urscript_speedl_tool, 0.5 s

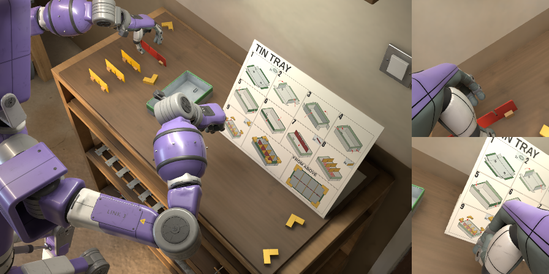R -6 1052 806, -2 99 10, 85 -4 52, 0, tips 21 44 80, 17 48 124, 6 44 74, -10 40 66. L -195 1096 1192, 12 99 0, -74 9 -66, 48, tips 15 -15 125, 23 -79 125, 6 -77 125, -10 -40 66. Base. Camera 1184, -1 80 60, 100 1 0

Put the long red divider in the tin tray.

speedl(in_tool([-0.091, -0.032, -0.037, 0.06, -0.16, 0.21]), a=5) # right
rq_move(255) # right
set_thumb([0.000, 0.000, 0.000]) # right
set_index([0.000, 0.000, 0.000]) # right
set_middle([0.000, 0.000, 0.000]) # right
set_ring([0.000, 0.000, 0.000]) # right
speedl(in_tool([-0.087, -0.030, 0.016, -0.04, -0.15, -0.08]), a=5) # left
rq_move(196) # left
set_thumb([0.000, -0.017, 0.000]) # left
set_index([0.000, 0.022, 0.000]) # left
set_middle([0.000, 0.019, 0.000]) # left
set_ring([0.000, 0.000, 0.000]) # left
set_base([0.000, 0.000, 0.000])
